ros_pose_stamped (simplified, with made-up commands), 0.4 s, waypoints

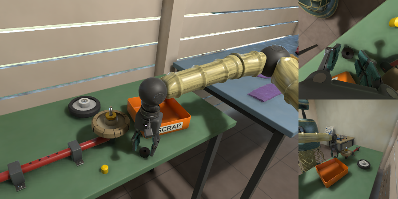R 650 -231 46, 2 0 -100, 96 29 2, 53. Camera 347 275 628, 43 -72 -54, -82 -56 9
pose: {position: {x: 0.6500, y: -0.2310, z: 0.0463}, orientation: {x: 0.595, y: 0.803, z: 0.009, w: 0.008}}
gripper: {position: 0.0525}

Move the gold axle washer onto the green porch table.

pose: {position: {x: 0.6699, y: -0.2264, z: 0.1346}, orientation: {x: 0.783, y: 0.613, z: 0.086, w: 0.060}}
gripper: {position: 0.0570}
